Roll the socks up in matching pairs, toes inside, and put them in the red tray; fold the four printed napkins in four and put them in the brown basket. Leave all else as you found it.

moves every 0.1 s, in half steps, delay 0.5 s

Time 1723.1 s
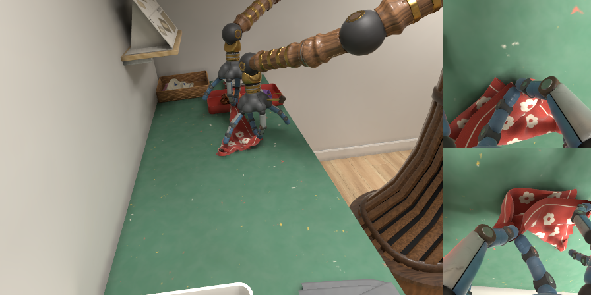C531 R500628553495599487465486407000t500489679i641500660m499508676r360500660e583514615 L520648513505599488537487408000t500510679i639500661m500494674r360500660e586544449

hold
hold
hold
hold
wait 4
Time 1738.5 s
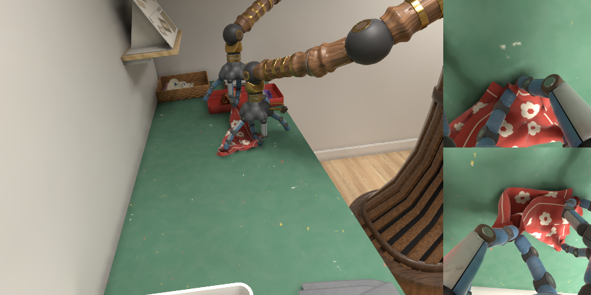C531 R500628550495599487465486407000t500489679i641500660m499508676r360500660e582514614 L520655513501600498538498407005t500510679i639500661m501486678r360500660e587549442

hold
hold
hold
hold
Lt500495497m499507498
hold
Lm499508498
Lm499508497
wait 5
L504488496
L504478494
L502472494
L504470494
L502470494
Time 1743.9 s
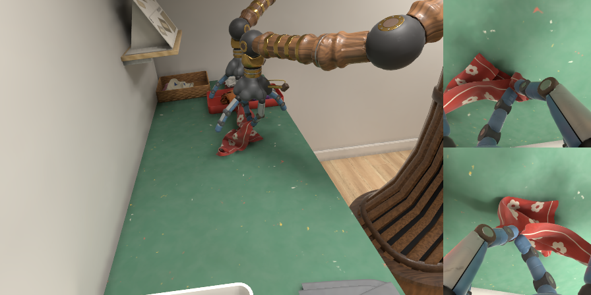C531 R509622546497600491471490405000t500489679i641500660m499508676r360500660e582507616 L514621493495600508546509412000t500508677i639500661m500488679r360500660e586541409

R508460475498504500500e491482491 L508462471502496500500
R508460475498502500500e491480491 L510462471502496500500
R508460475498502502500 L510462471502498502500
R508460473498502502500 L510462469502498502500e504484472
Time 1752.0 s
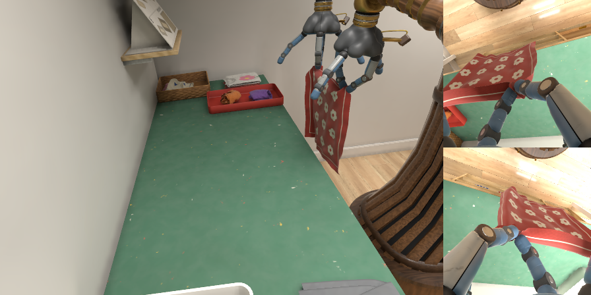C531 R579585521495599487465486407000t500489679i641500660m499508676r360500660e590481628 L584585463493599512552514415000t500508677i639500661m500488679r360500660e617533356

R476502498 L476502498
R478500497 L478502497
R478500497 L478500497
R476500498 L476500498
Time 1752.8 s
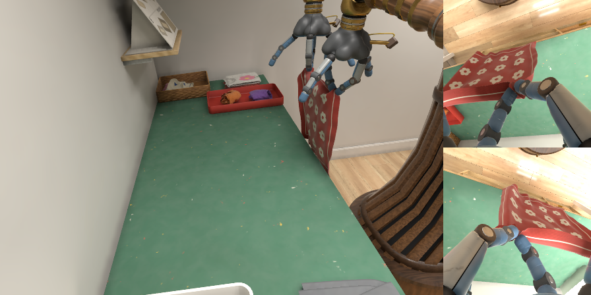C531 R569586520495599487465486407000t500489679i641500660m499508676r360500660e588481626 L575586462493599512551514415000t500508677i639500661m500488679r360500660e615532357

R478506497 L478506495
R478510497 L480512497
R478512497 L480514499
R478512499 L478512497
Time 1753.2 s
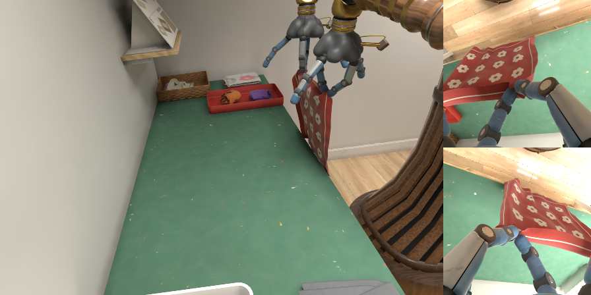C531 R563587519495599487465486407000t500489679i641500660m499508676r360500660e587481624 L569587462493599512551514415000t500508677i639500661m500488679r360500660e613531358

R480514499 L478512497
R480514497 L480514497
R480512497 L480514497
R478512497500500502500 L478512497
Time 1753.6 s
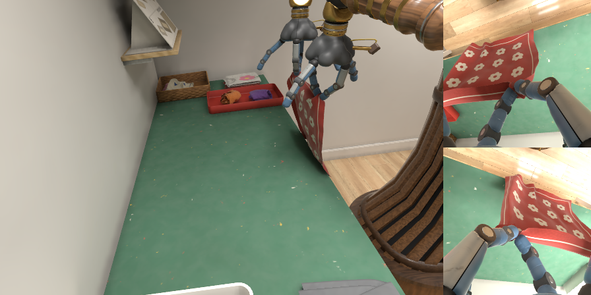C531 R558589519495599487465486407000t500489679i641500660m499508676r360500660e585483623 L563589461493599512551514415000t500508677i639500661m500488679r360500660e612531359

R478516497 L478516497
R478520497e491514487 L478520497e499520512
R478520497e491514487 L478520497e499524514
R478520497e489516487 L478520497
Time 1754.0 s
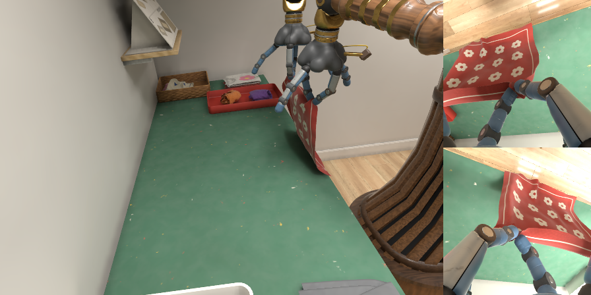C531 R553593518496599487465486407000t500489679i641500660m499508676r360500660e584486621 L558593460493599512551514415000t500508677i639500661m500488679r360500660e611532360

R480520499e491518487 L480520497e496506506
R480520499e491520487 L480520497e495504510
R478520497e491522485 L478520497
R478522497e491520485 L478522497
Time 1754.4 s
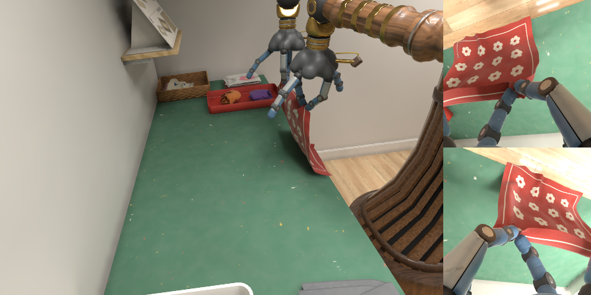C531 R547597518495599487465486407000t500489679i641500660m499508676r360500660e582489619 L553597460493599512551514415000t500508677i639500661m500488679r360500660e611535362

R480522497e491516485 L480520497
R480520497 L482520499
R480520499 L480520497
R482520499 L480520497
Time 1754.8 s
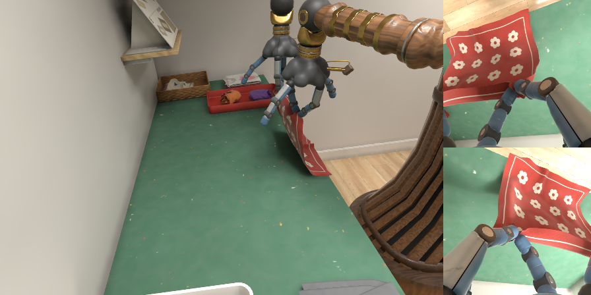C531 R542602517495599487465486407000t500489679i641500660m499508676r360500660e581493616 L547602460493599512551514415000t500508677i639500661m500488679r360500660e610537364

R482520497 L482520499
R482520497 L482522497
R480520499 L480520497
R480520499 L480520497
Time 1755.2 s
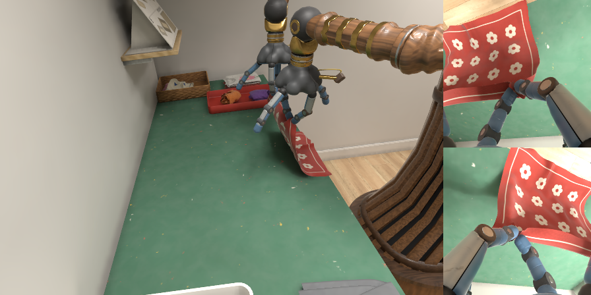C531 R537607517495599487465486407000t500489679i641500660m499508676r360500660e579496614 L542607459493599512551514415000t500508677i639500661m500488679r360500660e609538366

R480520497 L480520497
R482520497 L482518499
R490512499 L490510499
hold
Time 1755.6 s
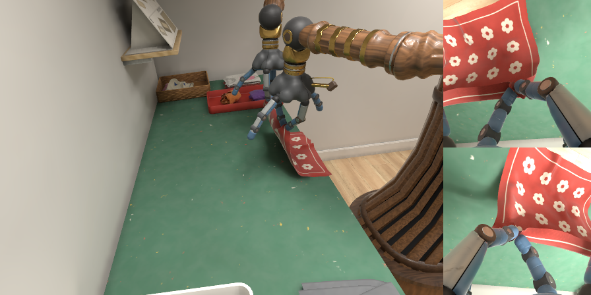C531 R532612516495599487465486407000t500489679i641500660m499508676r360500660e578500611 L537612459493599512552514415000t500508677i639500661m500488679r360500660e608540368

L504498500
hold
hold
hold
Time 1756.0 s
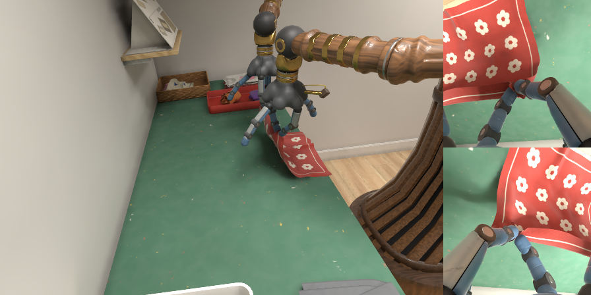C531 R528616516495599487465486407000t500489679i641500660m499508676r360500660e577503609 L533616458493599512551514415000t500508677i639500661m500488679r360500660e606541371

hold
L502500500
hold
hold
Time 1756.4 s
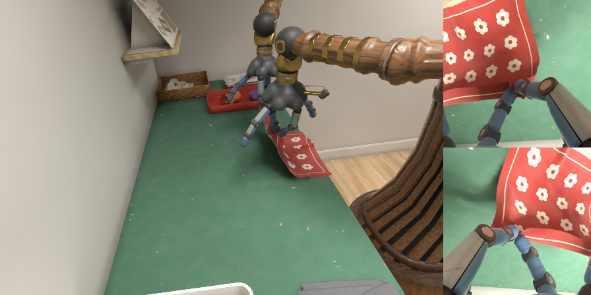C531 R528616516495599487465486407000t500489679i641500660m499508676r360500660e577503609 L533616458493599512551514415000t500508677i639500661m500488679r360500660e607541371

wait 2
R510486503e498488500 L512488501
R522474505 L524476502
R526468504 L528472502
R528470502 L528472502e501488490
R526470502 L526474502
R524472504 L526474500
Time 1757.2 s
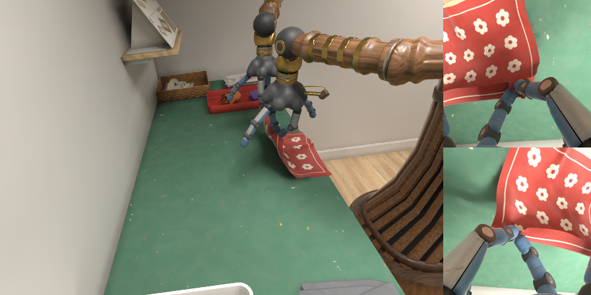C531 R528616516495599487465486407000t500489679i641500660m499508676r360500660e577502609 L534616458493599512552514415000t500508677i639500661m500488679r360500660e607541370

R524472504 L526474500
R526470502 L526474500
R526470504e505478510 L528474502
R526470504 L528474502
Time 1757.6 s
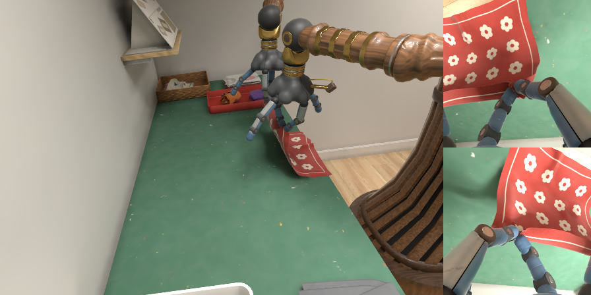C531 R533610517494599487465486407000t500489679i641500660m499508676r360500660e579497613 L539610459492599512551514415000t500508677i639500661m500488679r360500660e608539367

R526472502 L528476502
R528474502 L528476502
R530476504 L528478502
R530476504 L528478502
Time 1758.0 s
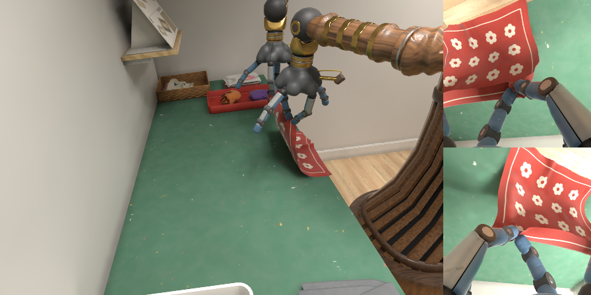C531 R538603517494599487465486407000t500489679i641500660m500508676r360500660e580493616 L545605459492599512552514416000t500508677i639500661m500488679r360500660e610538365

R528476504 L530478502e500490494
R528476502 L530478502
R530476502e504482506 L528478502
R530476504e504480504 L528478502
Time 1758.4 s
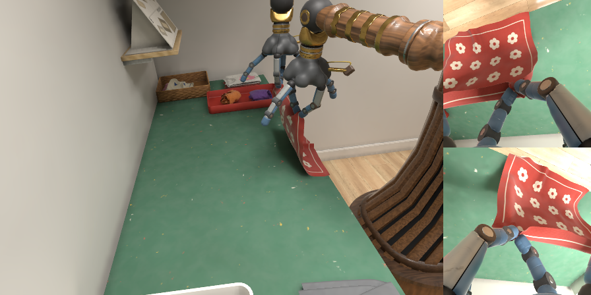C531 R544598518494599487465486407000t500489679i641500660m500508676r360500660e582489619 L550600459492599512552514415000t500508677i639500661m500488679r360500660e611537363

R528476504 L528478502
R530476504 L528478502
R528480504 L528482502
R528486502 L528488502
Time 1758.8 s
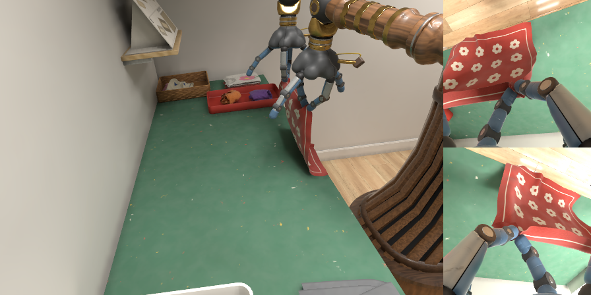C531 R550592519494599487465486407000t500489679i641500660m500508676r360500660e584485621 L557595460492599512551514415000t500508677i639500661m501488679r360500660e612535361

R528490502 L528492502
R526490502 L526492502
R526490502 L526490502
R528490502e502490502 L526490502
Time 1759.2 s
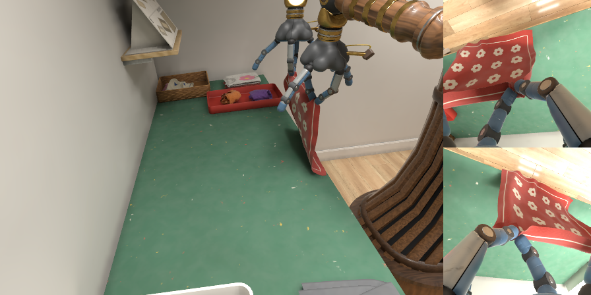C531 R556587519494599487465486407000t500489679i641500660m500508676r360500660e586482623 L562590461492599512552514416000t500508677i639500661m501488679r360500660e613535359

R528490504e504486506 L528490502
R528488504 L528490500
R528488502 L526490502
R526490502 L526490502
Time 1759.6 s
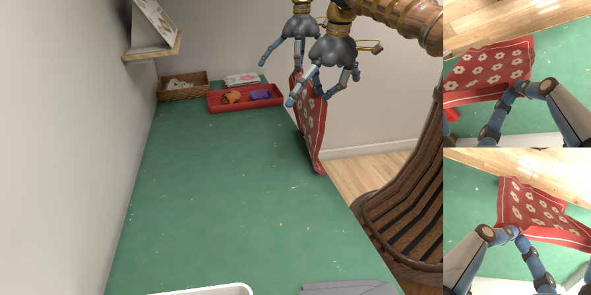C531 R562585520495599487465486407000t500489679i641500660m500508676r360500660e587481625 L568588461492599512552514415000t500508677i639500661m501488679r360500660e615535358

R528496502 L526496502
R528500502 L526500502e502498496
R528502504 L528502502
R528504504 L528502502
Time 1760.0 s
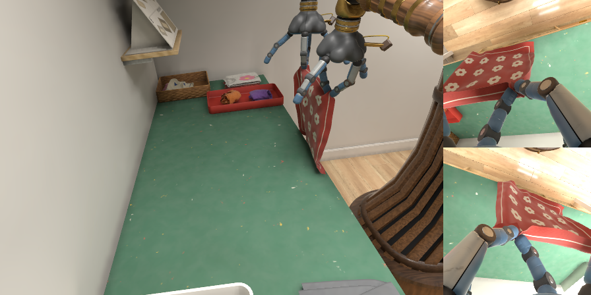C531 R568583520494599487465486407000t500489679i641500660m500508676r360500660e589478626 L574586461492599512551514415000t500508677i639500661m501488679r360500660e616535357

R528504502 L528504502
R526502502 L526502502
R516500501 L516500501
hold
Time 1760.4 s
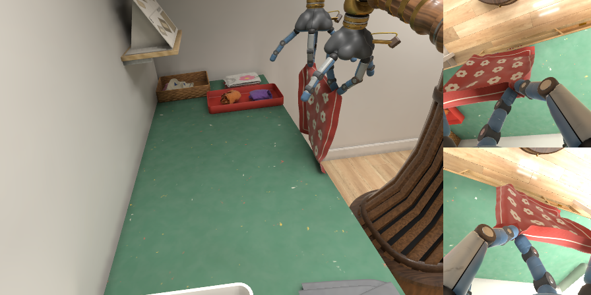C531 R573583521495599487465486407000t500489679i641500660m500508676r360500660e590478628 L579586462492599512552514415000t500508677i639500661m501488679r360500660e617536357

hold
hold
hold
hold
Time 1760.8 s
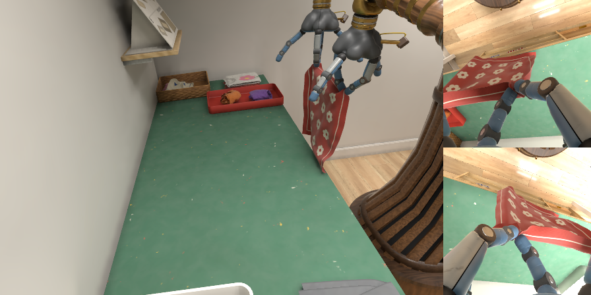C531 R579583521495599487465486407000t500489679i641500660m500508676r360500660e590479628 L584587463492599512552514415000t500508677i639500661m501488679r360500660e618537356

hold
hold
hold
hold
